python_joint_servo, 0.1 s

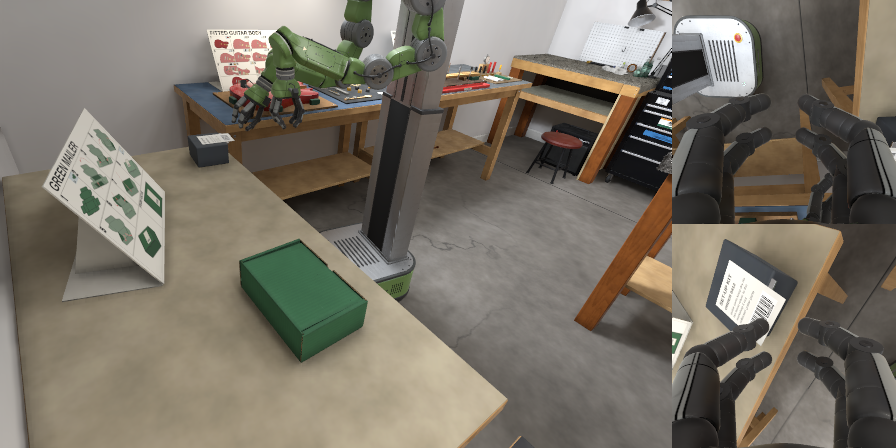R joints -14 -8 21 94 148 89 -47, 567 -103 118, 56 4 -83, -68 -55 -49, 26, tips 19 -21 147, 18 21 146, -18 21 147, -18 -21 147. L joints -21 -17 70 54 61 -146 -100, 445 48 165, -7 0 -100, 100 -1 -7, 24, tips 19 20 147, 18 -20 147, -18 -19 147, -18 20 147. Torso joints 800. Base. Camera 913 1239 611, -42 -72 -56, -89 45 9
right.servo_j([-0.241, -0.132, 0.374, 1.648, 2.589, 1.547, -0.812])
right.gripper.move(0.026)
right.move_thumb(0.019, -0.021, 0.147)
right.move_index(0.018, 0.021, 0.146)
right.move_middle(-0.018, 0.021, 0.147)
right.move_ring(-0.018, -0.021, 0.147)
left.servo_j([-0.374, -0.292, 1.230, 0.951, 1.057, -2.556, -1.744])
left.gripper.move(0.024)
left.move_thumb(0.019, 0.020, 0.147)
left.move_index(0.018, -0.020, 0.147)
left.move_middle(-0.018, -0.019, 0.147)
left.move_ring(-0.018, 0.020, 0.147)
torso.move(0.800)
base.move(0.000, 0.000, 0.000)

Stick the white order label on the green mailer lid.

right.servo_j([-0.272, -0.209, 0.298, 1.721, 2.641, 1.275, -0.513])
right.gripper.move(0.025)
right.move_thumb(0.019, -0.020, 0.147)
right.move_index(0.018, 0.020, 0.147)
right.move_middle(-0.018, 0.020, 0.147)
right.move_ring(-0.018, -0.020, 0.147)
left.servo_j([-0.374, -0.290, 1.229, 0.951, 1.056, -2.556, -1.745])
left.move_middle(-0.018, -0.020, 0.147)
